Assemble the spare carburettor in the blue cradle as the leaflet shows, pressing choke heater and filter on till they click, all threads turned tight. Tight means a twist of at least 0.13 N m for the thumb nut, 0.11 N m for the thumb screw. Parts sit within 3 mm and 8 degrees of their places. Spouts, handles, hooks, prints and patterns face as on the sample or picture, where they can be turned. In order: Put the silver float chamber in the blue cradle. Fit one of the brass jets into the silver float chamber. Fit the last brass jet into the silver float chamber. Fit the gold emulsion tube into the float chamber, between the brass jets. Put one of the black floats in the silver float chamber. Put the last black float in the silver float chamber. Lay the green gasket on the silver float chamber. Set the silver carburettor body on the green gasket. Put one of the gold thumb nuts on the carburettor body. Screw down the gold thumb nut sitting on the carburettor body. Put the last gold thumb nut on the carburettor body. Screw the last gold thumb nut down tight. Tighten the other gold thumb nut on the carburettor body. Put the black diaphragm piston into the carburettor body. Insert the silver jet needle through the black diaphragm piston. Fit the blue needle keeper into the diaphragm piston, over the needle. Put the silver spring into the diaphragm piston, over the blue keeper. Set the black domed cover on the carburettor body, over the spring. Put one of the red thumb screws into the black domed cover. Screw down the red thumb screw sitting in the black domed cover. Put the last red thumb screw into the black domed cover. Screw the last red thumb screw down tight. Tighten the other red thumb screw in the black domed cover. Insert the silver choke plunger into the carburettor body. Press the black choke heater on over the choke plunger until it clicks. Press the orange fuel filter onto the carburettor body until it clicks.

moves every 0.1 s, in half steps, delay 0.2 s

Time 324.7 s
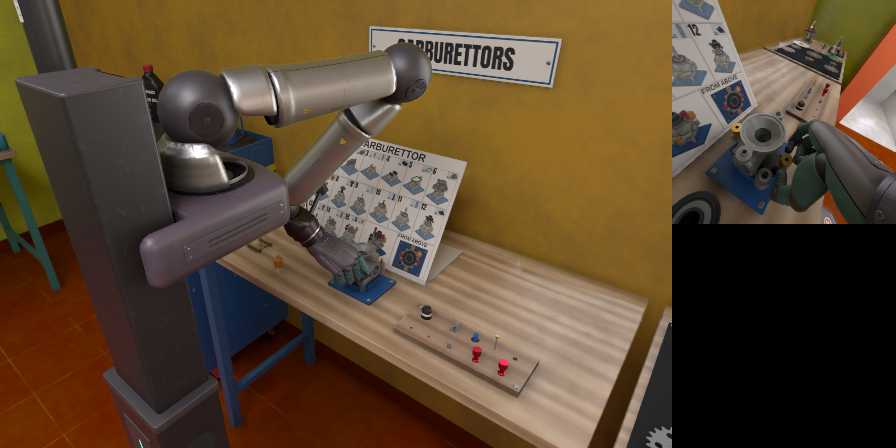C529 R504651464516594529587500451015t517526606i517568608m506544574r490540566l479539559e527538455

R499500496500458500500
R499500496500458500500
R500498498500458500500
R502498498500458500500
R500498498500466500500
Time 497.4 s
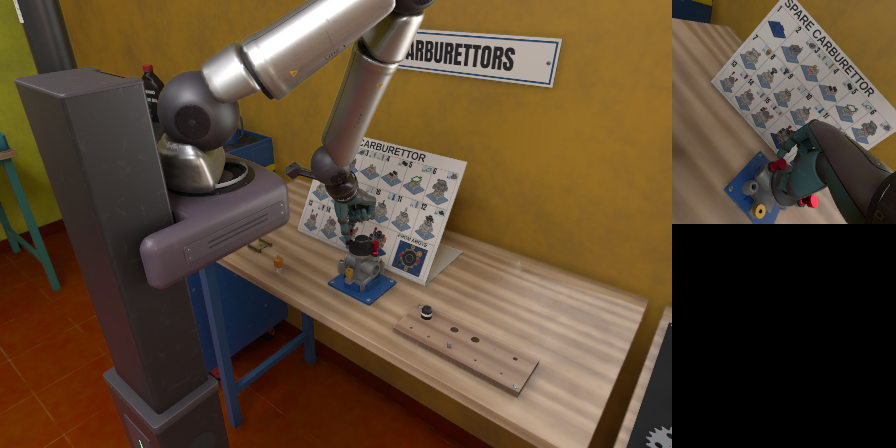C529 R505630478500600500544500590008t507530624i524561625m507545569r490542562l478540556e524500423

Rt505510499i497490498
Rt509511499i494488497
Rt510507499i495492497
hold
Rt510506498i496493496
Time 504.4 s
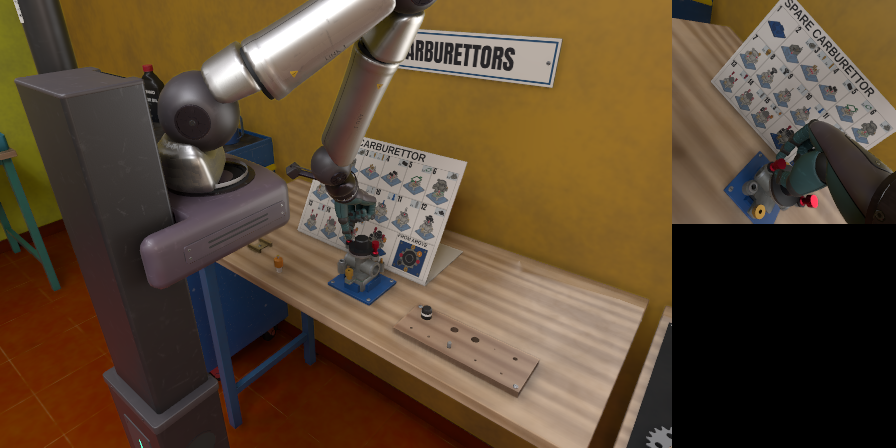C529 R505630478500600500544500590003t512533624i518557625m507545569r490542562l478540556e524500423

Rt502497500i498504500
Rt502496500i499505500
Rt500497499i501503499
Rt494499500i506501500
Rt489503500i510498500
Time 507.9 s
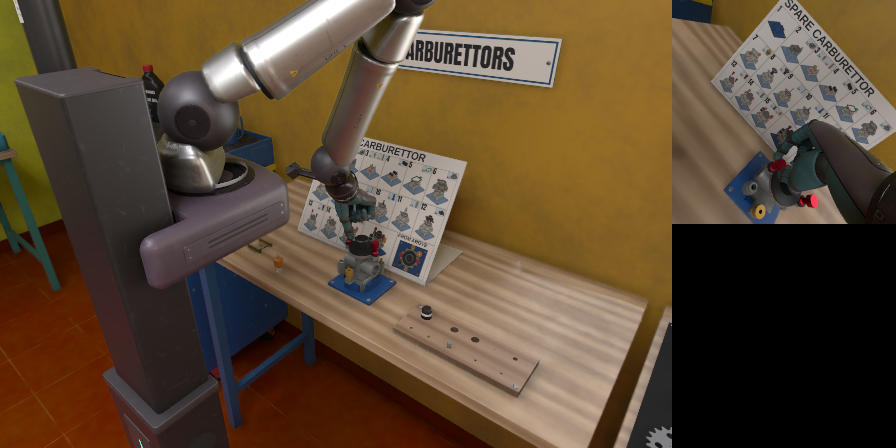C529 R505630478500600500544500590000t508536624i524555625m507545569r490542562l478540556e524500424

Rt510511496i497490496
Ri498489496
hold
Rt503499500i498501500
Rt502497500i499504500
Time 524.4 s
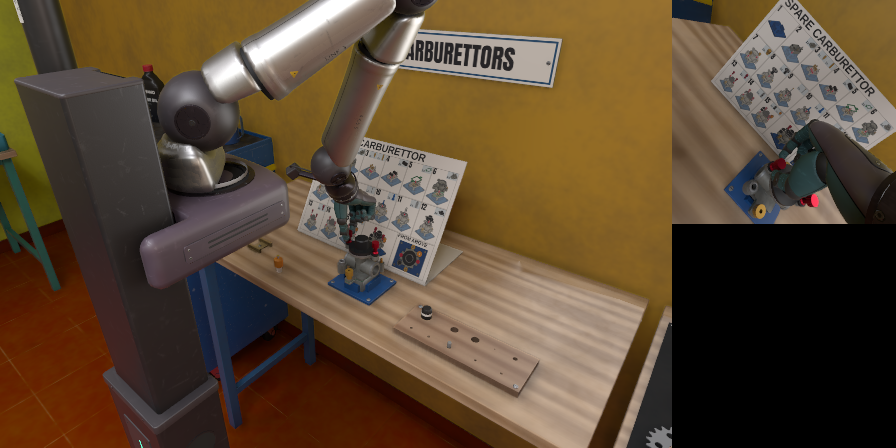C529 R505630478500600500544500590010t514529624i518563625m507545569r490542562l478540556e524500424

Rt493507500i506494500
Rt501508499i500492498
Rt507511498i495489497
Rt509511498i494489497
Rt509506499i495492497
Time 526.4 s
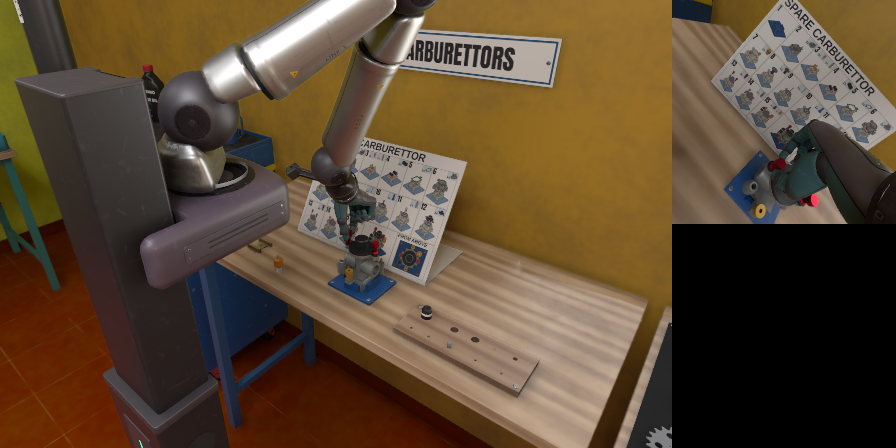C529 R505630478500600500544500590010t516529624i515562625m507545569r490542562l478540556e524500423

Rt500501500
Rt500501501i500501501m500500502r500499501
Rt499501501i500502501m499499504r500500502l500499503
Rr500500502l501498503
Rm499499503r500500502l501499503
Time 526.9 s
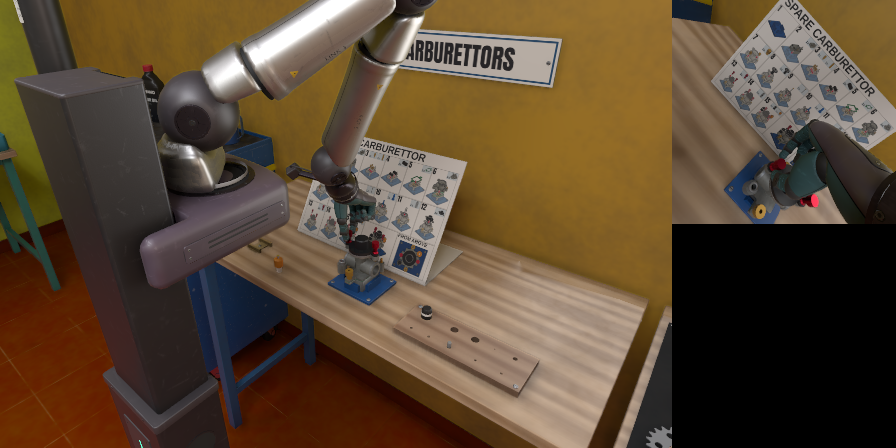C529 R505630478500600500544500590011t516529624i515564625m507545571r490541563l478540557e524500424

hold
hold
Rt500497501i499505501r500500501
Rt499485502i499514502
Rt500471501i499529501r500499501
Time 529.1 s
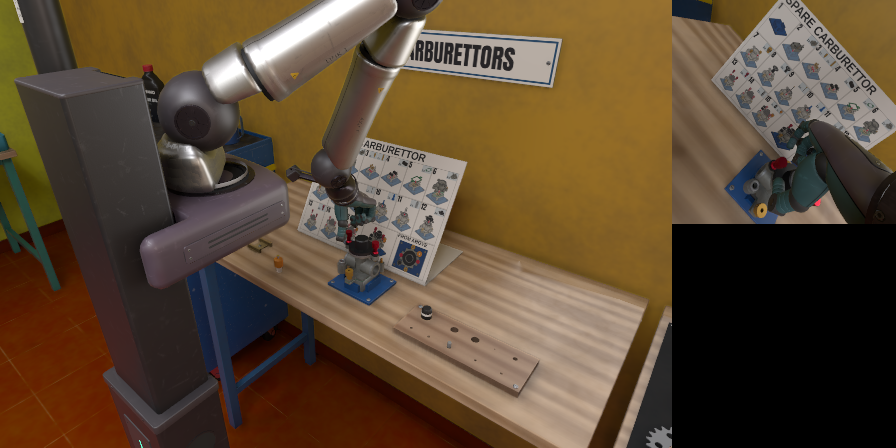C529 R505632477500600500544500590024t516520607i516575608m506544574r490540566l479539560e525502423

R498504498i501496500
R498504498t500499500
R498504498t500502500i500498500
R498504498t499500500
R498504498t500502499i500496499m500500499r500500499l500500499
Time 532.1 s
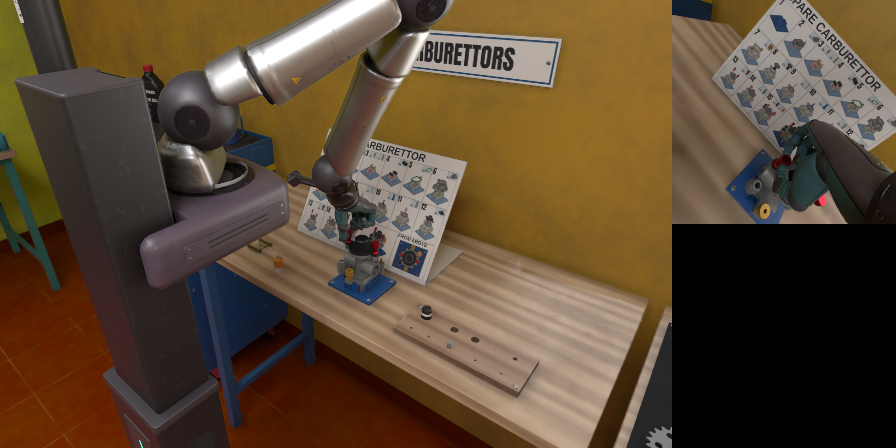C529 R505634477500600501544500590003t518534606i518560608m506544572r490540564l479539558e526505423

R498498498500522500500m500500497r500500497
R498500498500532500500m500500497r500500497l500500498e505512523
R498500498500534500500i505476482m500500497r500500497l500500498
R498500498498534500500
R498500498498534500500m500500497r499501497l500501498
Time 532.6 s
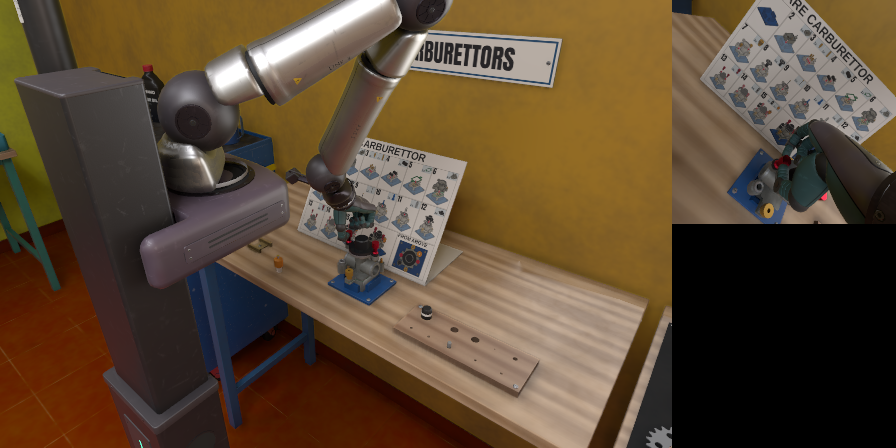C529 R505634477500600501555499583002t516534606i519560608m506544568r491540560l479540554e527506425

R497500497498534500500
R497500497500536500500e505520522
R497500497500536500500t506523484m500501498r500501499l500501499
R497500497500534500500
R497500497500534500500
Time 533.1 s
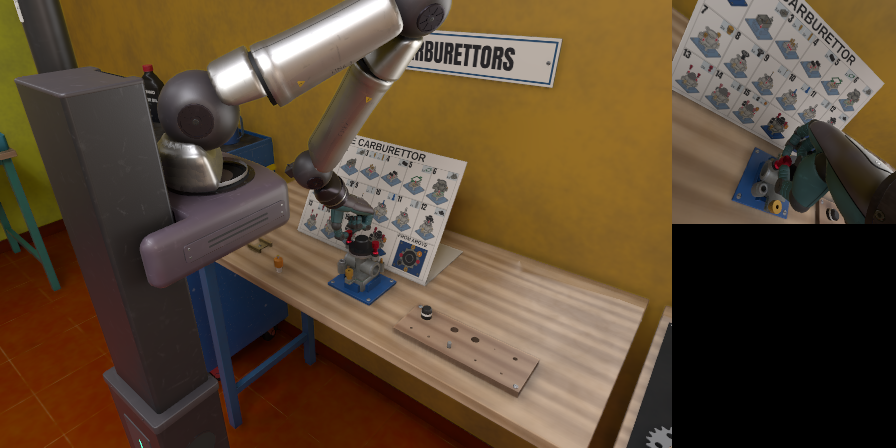C529 R505634478500600501577500564003t515534606i519559608m506544564r490541557l478541552e528510431

R497500497498532500500r500502499
R499500496498524500500
hold
hold
hold
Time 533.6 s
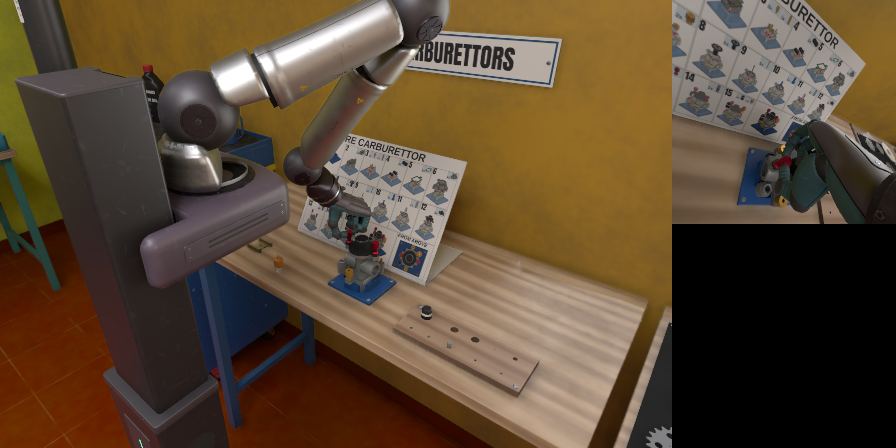C529 R505634477500600501588500547003t515534606i519559608m506545563r490543556l478542551e528512435

R497500497500500500500t505518489i503481487
Rt502507497i501493497
Rt500499500i500501500
Rt500496501i499503500
Rt500494501i499505500
Rt501492501i499507499m500499505r500498504l500499501
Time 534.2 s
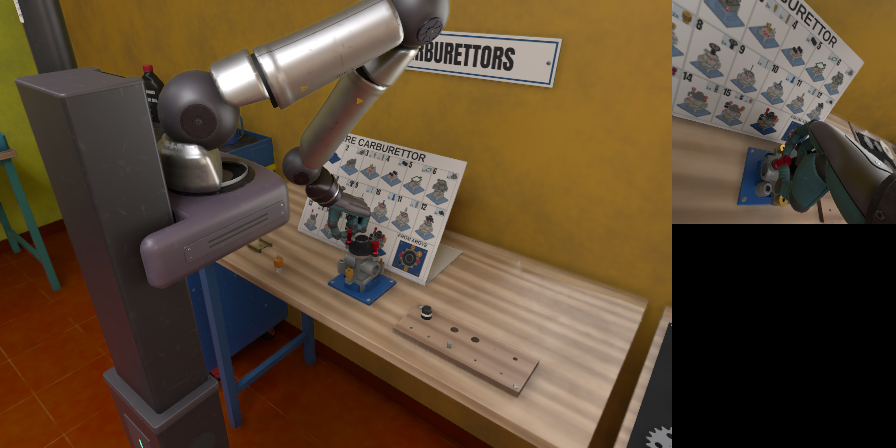C529 R504634477500600501588500547005t515533607i519561609m506545563r490543556l478542551e528513436

Rt502496499i499506499m500499506r500499503l501498505
Ri499502499m500500506r500498507l500499504
Rm500500506r500499504l500499503
Ri500499500m500500505r500500504l500500502
Rm500500504r500500502
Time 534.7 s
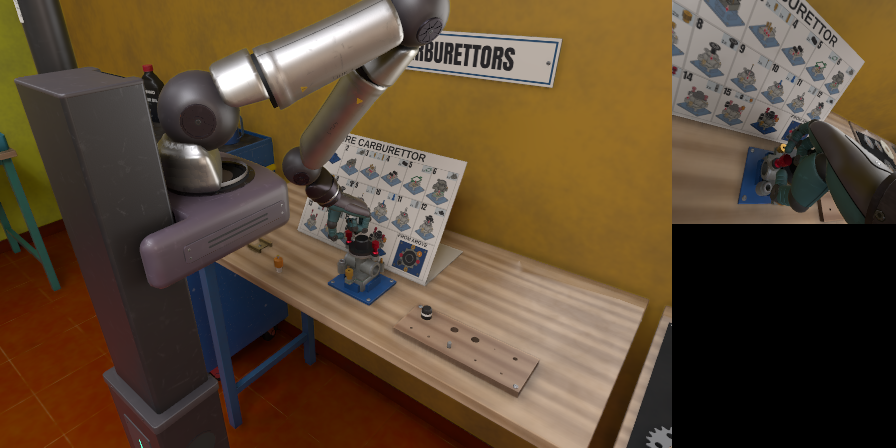C529 R504634477500600500588500547014t517527606i517568607m506544570r490541562l478540556e528513436

Rm500500502r500500502l500500502
Rr500500502
Rr500500502l500500502
R500500498500498500500r500499501l501500501
R500500500500486500500l501500501
R500498500500472500500e499490478
R500498498500464500500
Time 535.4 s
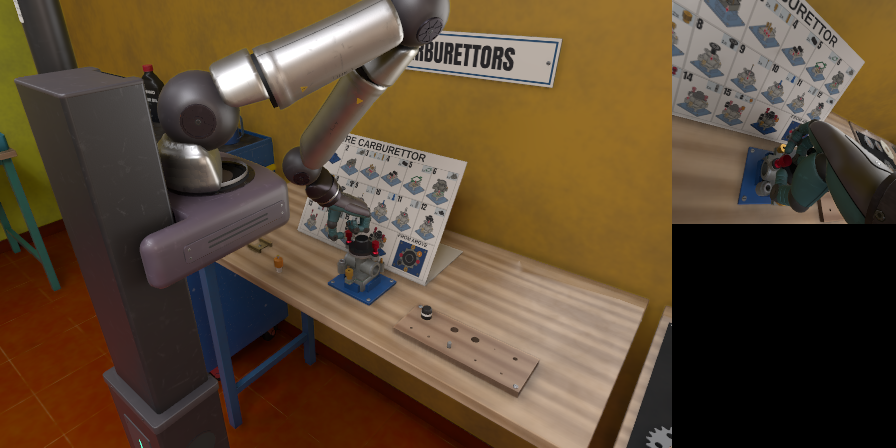C529 R504634477500600500588500547014t517527606i517567608m506544574r490541566l478540559e528513436

R500498498500460500500
R500500498500460500500
R500500500502458500500
R500498500502460500500
R500498500502460500500
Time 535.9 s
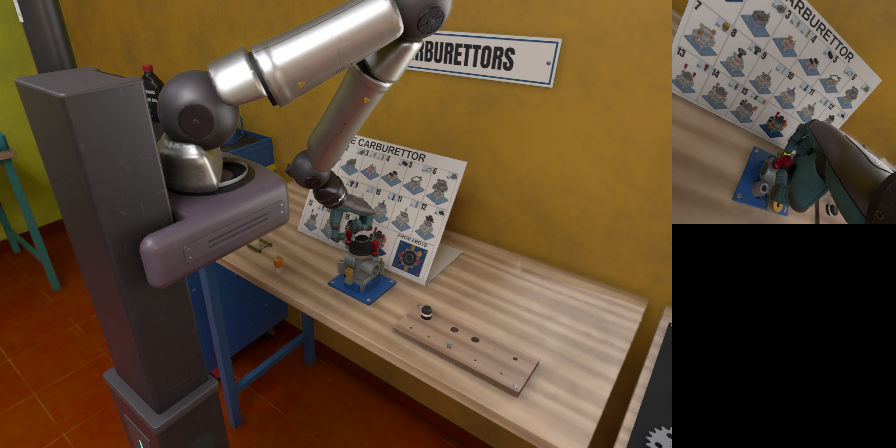C529 R505634477500600500571500570014t517527606i517567608m506544574r490540566l479540559e527508429

R500498498500460500500
R500500498500462500500
R500498498500472500500
hold
hold
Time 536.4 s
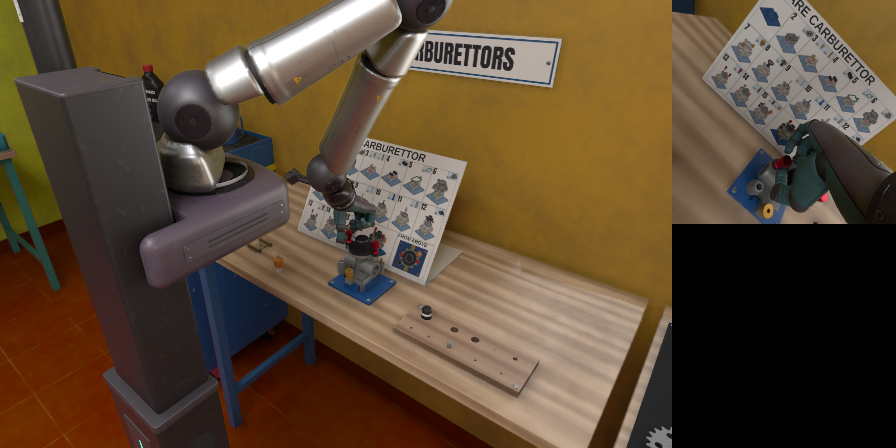C529 R505634478500600500547500588014t517527606i517567608m506544574r490540566l479540559e526505424

Rt500505500i500495500
hold
Rt501504500i501495500
Ri501495500
Rt500501500i500495500
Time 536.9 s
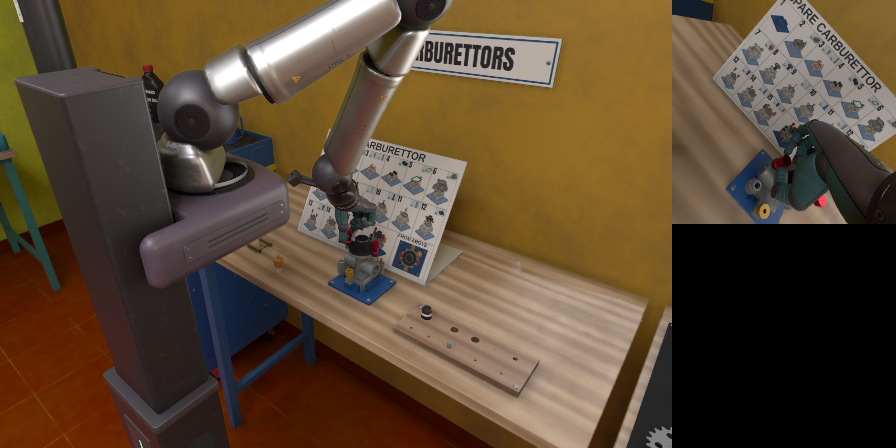C529 R505634477500600500544500590008t517531606i518563608m506544574r490540566l479540559e526505423

Rt500502500i500495500
R498500498t500501500i500499500
Rt501508496i502491495m500500499r500500499l500500499
Rt502517490i504483488m500500497r500500497l500500497
Rt503523485i505477483
R498498498500502500500t503522486m500500497r500500497l501500498
R498498498500512500500t503524485i505476483m500500497r500500497l501501498
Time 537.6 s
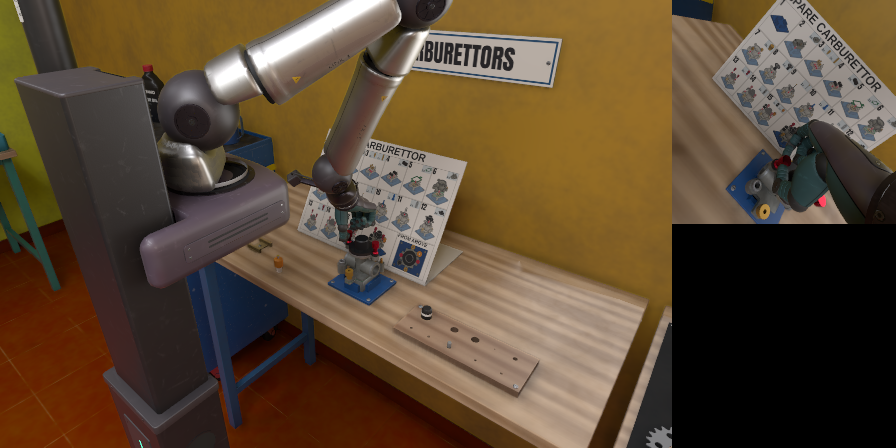C529 R505634478500600500544500590003t518533606i518559608m506544572r490540564l479540557e526505423

R498500498500522500500m500500497l501501498e503508514
R498500498500530500500i505476482m500500497r500500497l500500498
R498500498500534500500m500500497l500500498
R498500498500536500500m500500497r500501497l500500498
R497500497500536500500
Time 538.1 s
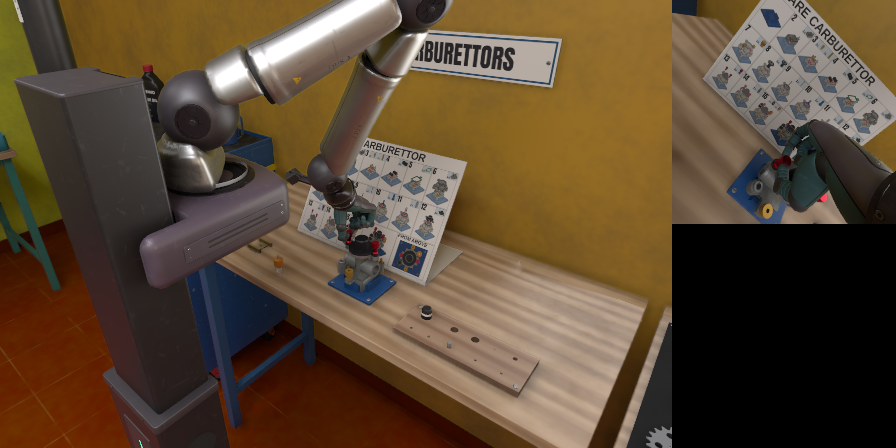C529 R505634478500600501555500583003t516534606i519559609m506544567r491540560l479540554e527506426

R499500496498534500500t506523484m500501497l500501498
R499500496498534500500r499501499e503516524
R497500497498534500500
R497500497500534500500
R497500497500534500500r500501499
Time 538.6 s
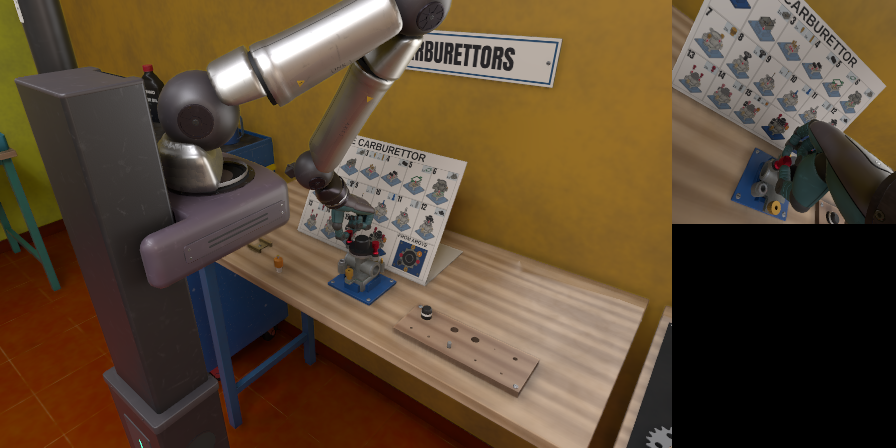C529 R505634478500600501575500566003t514534606i519559609m506545563r490541557l479541551e528510431

R497500497500534500500
R497500497498524500500
hold
hold
R497500497500502500500t509523484r500501499
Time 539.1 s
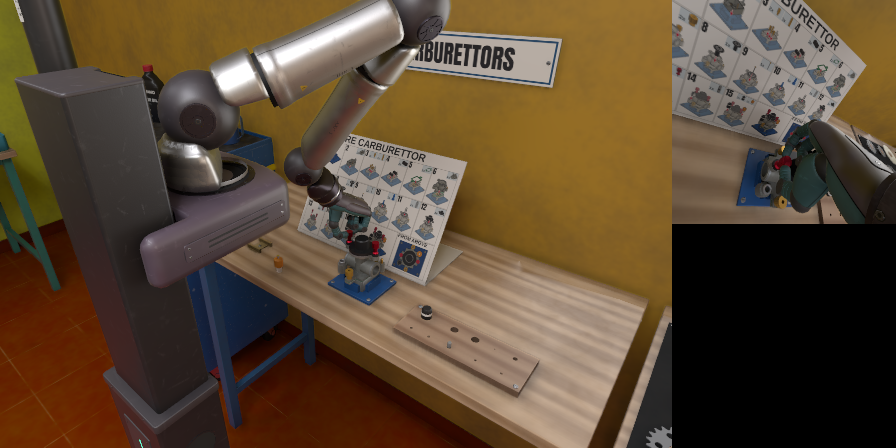C529 R505634478500600501588500548003t513534606i519559609m506545563r490542556l478541551e528512436

hold
hold
Rt507519489i503481487
Rt503507497i501493497
Rt500499500i500501500
Rt500496501i500503500
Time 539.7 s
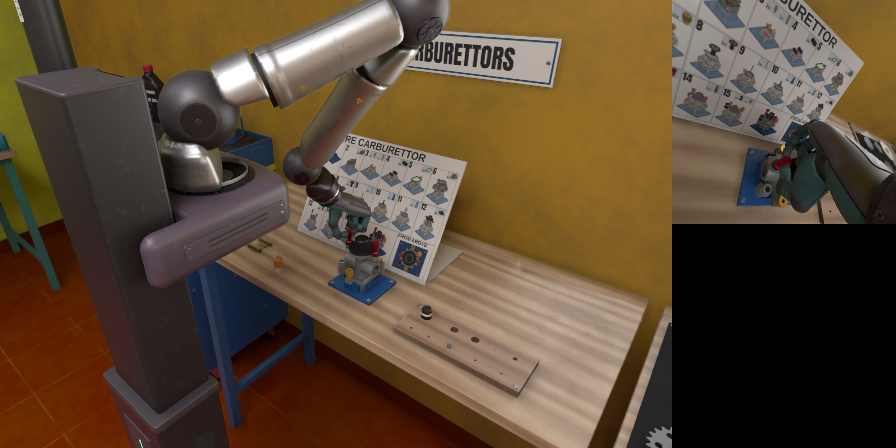C529 R505634477500600501588499547003t514534606i519559609m506545563r490543556l478541551e528512436

Rt500494501i499505500
Rt501492501i498508499m500499505r500498504l500500503
R500500498t502496500m500498507l500499503
Rt503499499i499503499m500498507r500498507l501498506
Ri500499500m500500506l500499503
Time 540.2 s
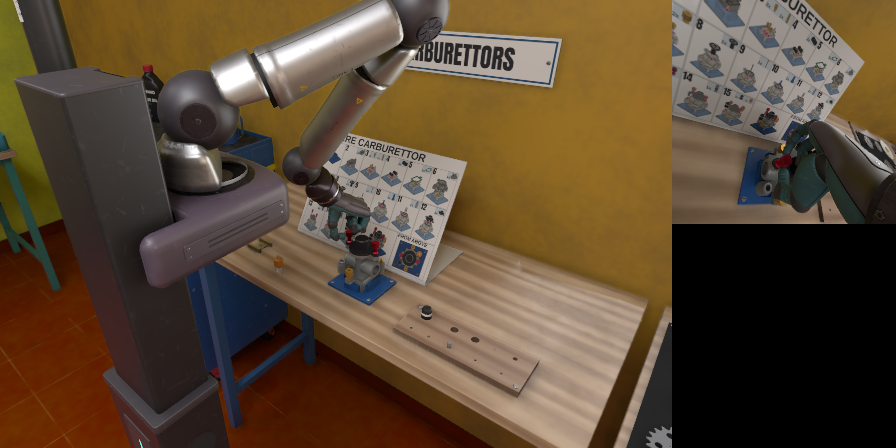C529 R504634477500600500588500547014t514527607i518567608m506544566r490542558l478541552e528513436

Rm500501504r500500504l500500503
Ri500499500m500501503r500500502l500500502
Rr500500502
Rr500500502l500500501
Rl500500501
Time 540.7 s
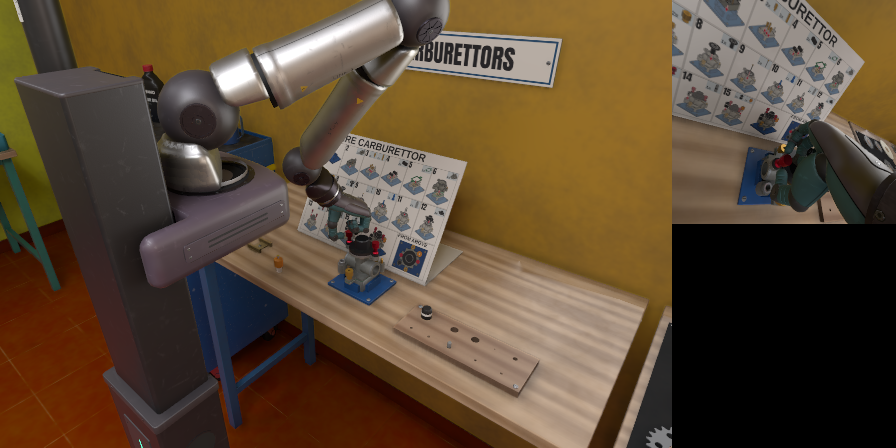C529 R505634477500600501588500547013t517527606i517567608m506544574r490540566l478540558e528513436

R500496498
R500480498
R500464498500496500500e486460483
R509458492500486500500e481444461
R519464482500474500500
R531474471500464500500
R539484465500458500500
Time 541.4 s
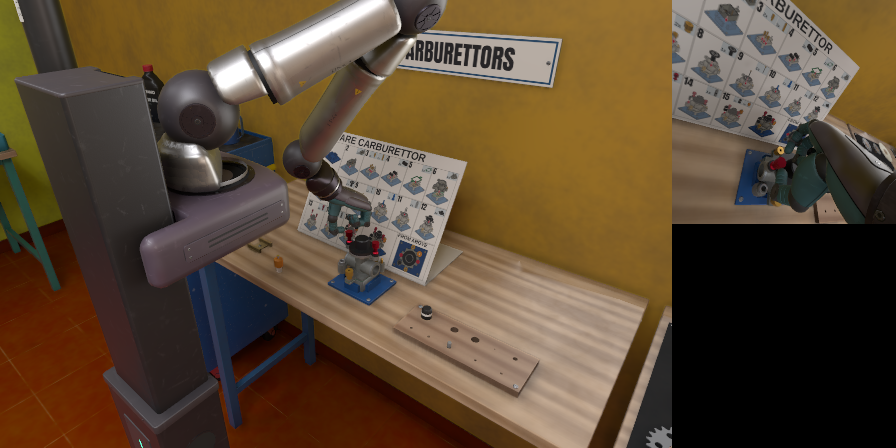C529 R505629477500600500586500551013t517527606i517567608m506544574r490540566l478540559e525504430

R543490460500456500500
R543494460500454500500
R541500461500456500500
R539506461500458500500
R528516469500464500500
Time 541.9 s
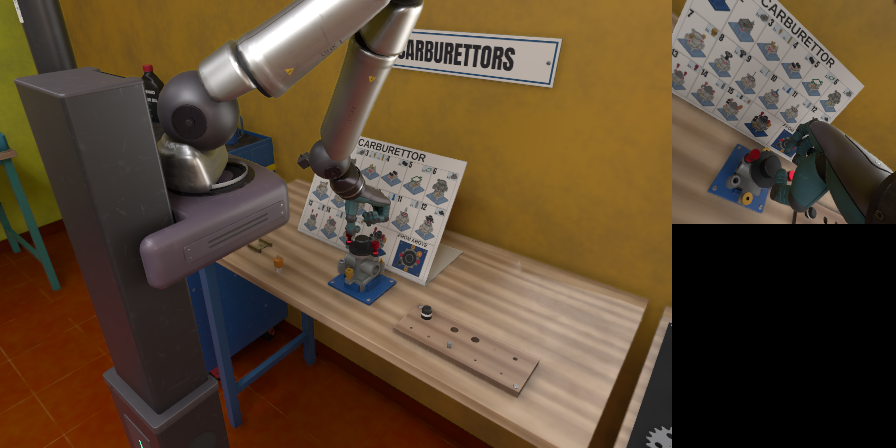C529 R513626470500600500568500573013t517527606i517567608m506544574r490540566l478540559e522496415

R515524483500470500500
R505530493502478500500
R500530498
R498526500500494500500
R498522500
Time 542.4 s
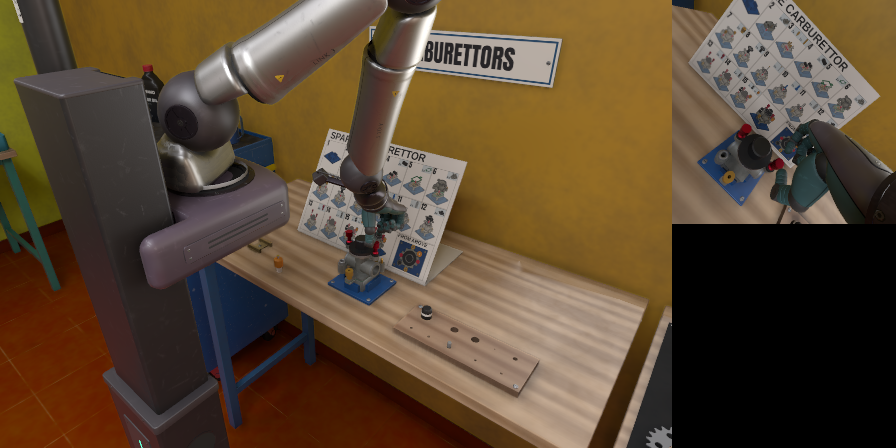C529 R519630465500600500545500589013t517527606i517567608m506544574r490540566l478540559e522501400

R498514500
hold
hold
hold
hold
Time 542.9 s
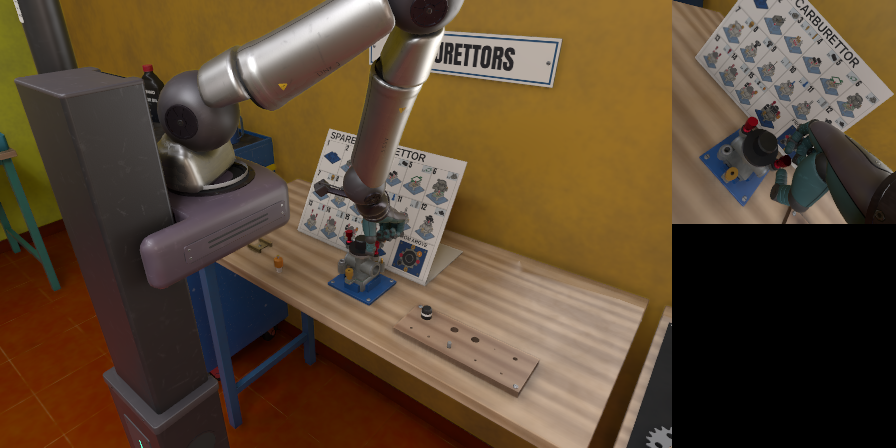C529 R519634465500600500544500590013t517527606i517567608m506544574r490540566l478540559e524504401

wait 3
Rt501505500i501495500
R498498500502502500500
Ri500495500
Rt500502500i500495500
R498500498500500500500i500495500
Rt500496500i501495500
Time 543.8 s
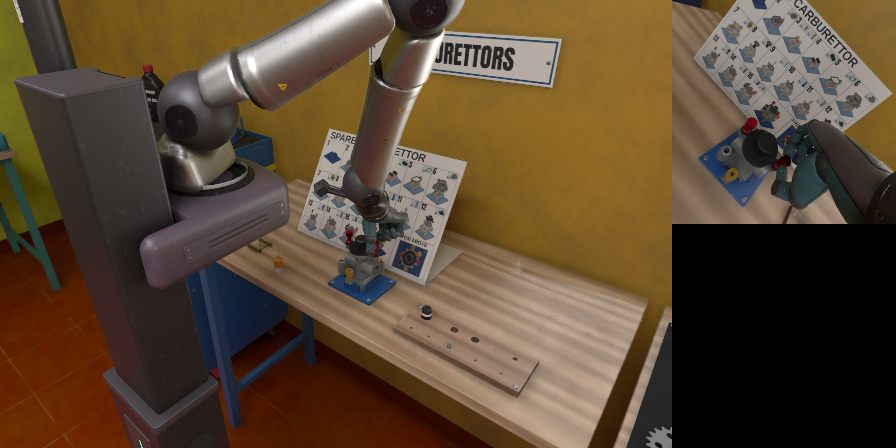C529 R519634465500600501544499590006t518532606i518562608m506544574r490540566l478540559e524504400

Rt500503498i501496497
Rt502513493i503487492m500500497r500500497l501500498
Rt502522488i504481486
Rt502522487i503479484m500500497r500500497l501501497
R496498499500502500500t502524486i502476483m500500497r500500497
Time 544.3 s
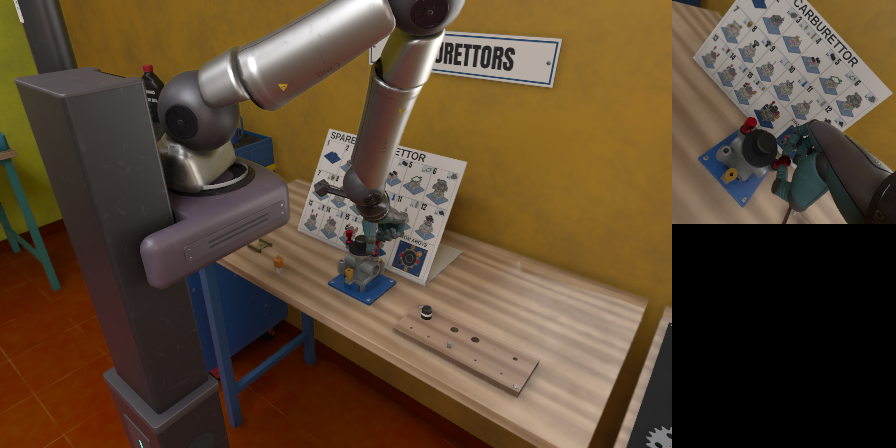C529 R520634465500600501544500590003t519533606i521559608m506544572r490540564l479540557e524504400

R498498498500512500500m500500497r500500497l500500498
R498500498500522500500t504523485i505476482m500500497r500500497l500500498e506502517
R498500498500530500500t504523484i505476481m500500497r500500497l500500498
R498500498500534500500
R497500497498534500500m500500497r500501497l500501498
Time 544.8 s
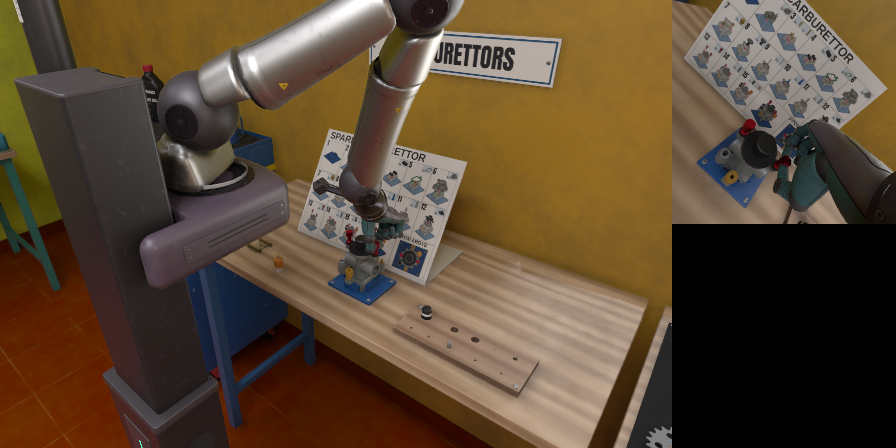C529 R519634465500600501552499586003t516534607i519559609m506544568r490540560l479540554e525504402

R497500497498534500500
R497500497498534500500
R498500498500534500500m500501498r499501499l500501499
R498500498500534498500e509514525
R497500497500534498500
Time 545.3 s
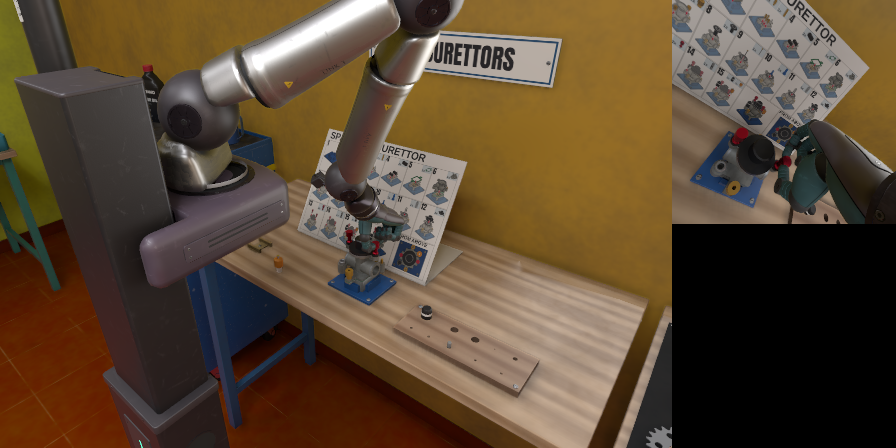C529 R519634465500600501573500568003t516534606i519559609m506544564r490541557l478542552e526505409

R497500497498536500500
R497500497498534500500
R498500498498524500500
R497500497500512500500
hold
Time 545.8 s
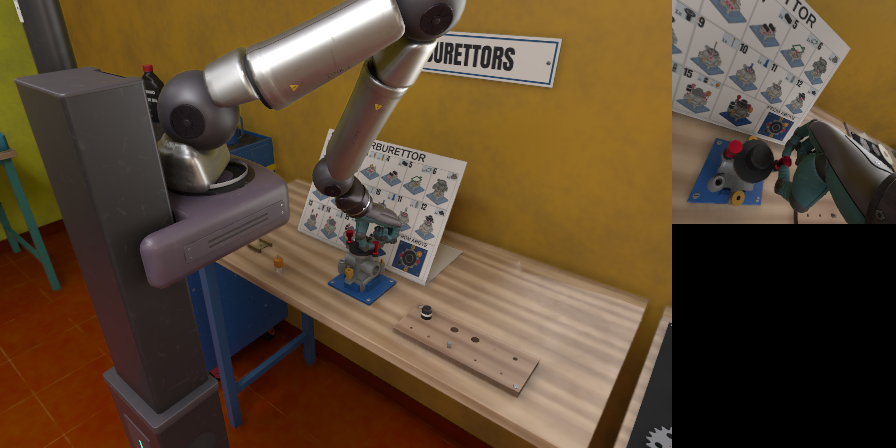C529 R519634465500600500588500548003t515534606i519559609m506545563r490542556l478542551e528508414

hold
hold
R498498498500500500500
hold
hold
hold
Rt507523484r500501499
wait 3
Rt505518490i503482488
Rt502505497i501494497
Rt500499500i500501500
Rt500496500i499503500
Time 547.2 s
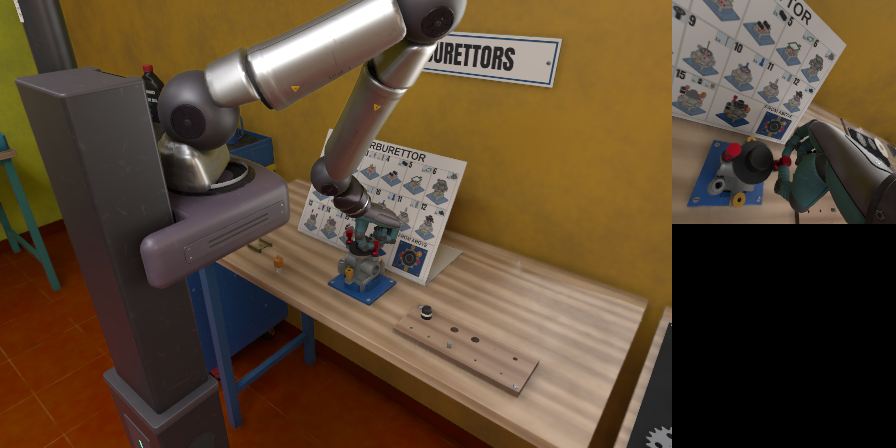C529 R519634465500600501588499547003t516534607i519559609m506545563r490543556l478542551e528508414

Rt500494500i499506500m500500501r500500501
Rt500492500i498509499m500499505r500499502l500500503
Rt501496500i499506499m500500506r500498506l501498505
Ri499502499m500500506r500499504l501497506
Rt501501500m500500506
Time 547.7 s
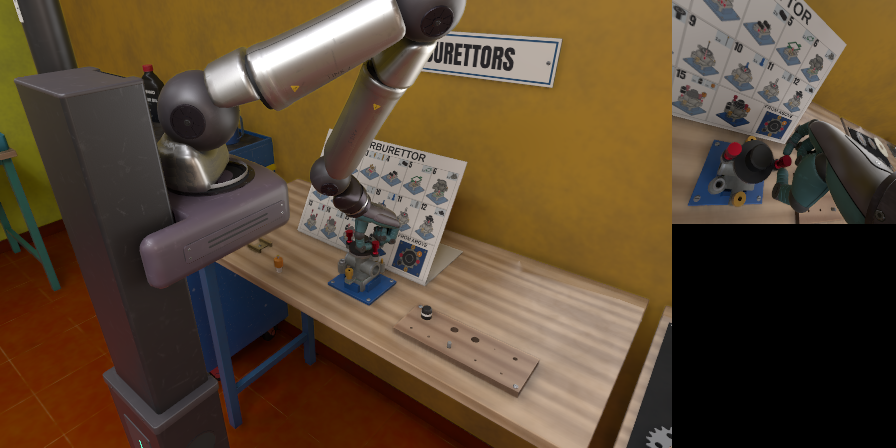C529 R519634465500600501588500547015t515526607i517567608m506544566r490542557l478542553e528508414

Rt501501500i500499500m500499505r500500502l500500502
Rl500500502
Rr500500502
Rr500500502
Rr500500502
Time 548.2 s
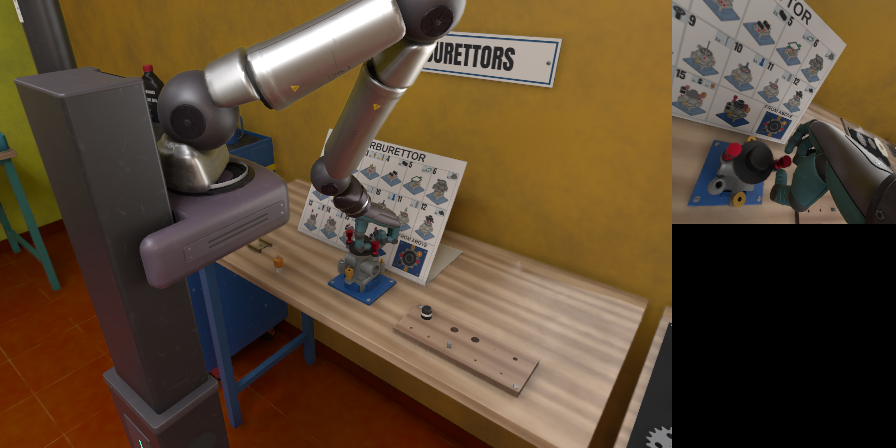C529 R519634465500600501588499547014t517527607i517567608m506543574r490541564l478539559e528508414

R498500500500496500500r500500502
R500500500500484500500
R500500498500470500500r500499501
R500500498500462500500
R498500498500458500500
R498500498500458500500
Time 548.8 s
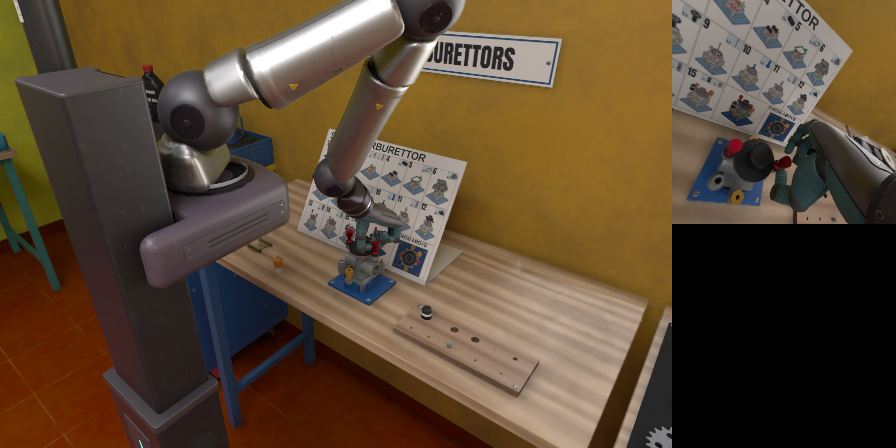C529 R519634465500600500583500556014t517527607i517567608m506543574r490540566l478539559e527507413

R498498498500458500500
R500498500500458500500
R500498498500460500500e491498459
R500500498500472500500
hold
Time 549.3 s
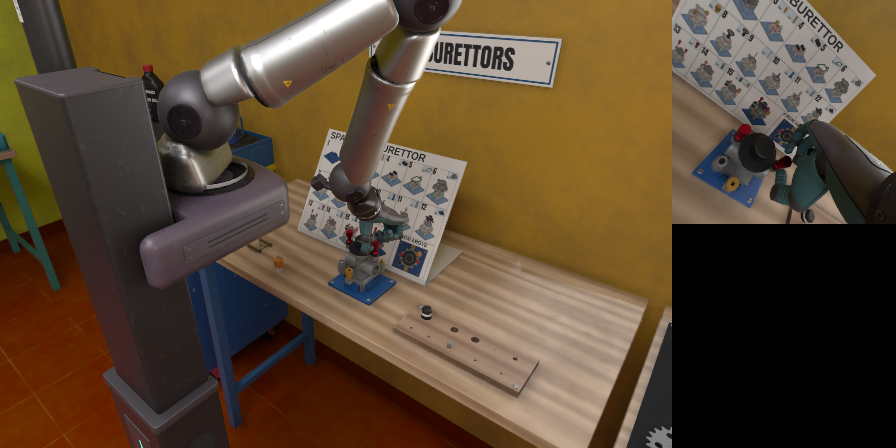C529 R519634465500600500558500581014t517527607i517567608m506543574r490540566l478539559e525504406

hold
R496498501t501505500i501495500
hold
Rt500504500i500495500
Ri501495500
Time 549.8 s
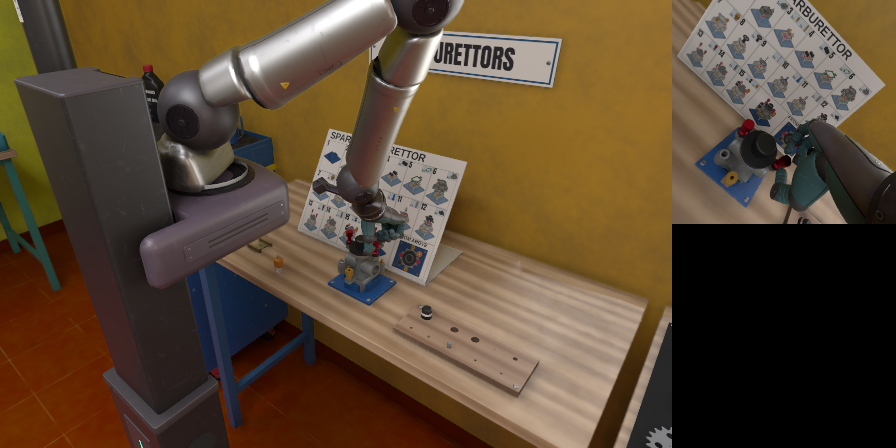C529 R519634465500600500553500585008t518530607i518564608m506543574r490540566l478539559e525504403

Rt500501500i501495500
Rt500502500i501495500
Rt500503498i500495497
Rt501513492i502487491m500500498r500501498l501500498
Rt503521487i505480485m500500497r500500497
Rt503523486i505478484m500500497r500500497l501500497
